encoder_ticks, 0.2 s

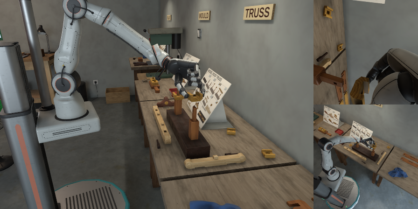R joints 19 10 118 94 -46 -118, 564 -380 282, -20 -84 -50, 97 -23 -1, 31, tips 21 31 176, 22 102 178, 9 64 89, -14 61 80, -31 59 72. Torso joints 505. Base. Camera 42 -1164 592, 37 86 -36, 91 -41 -2
2263,2160,3391,3119,1530,700,31,21,31,176,22,102,178,9,64,89,-14,61,80,-31,59,72,505,0,0,2048

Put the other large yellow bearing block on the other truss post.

2267,2175,3362,3179,1551,678,16,23,49,173,24,84,174,9,63,89,-14,62,79,-31,59,72,505,0,0,2048
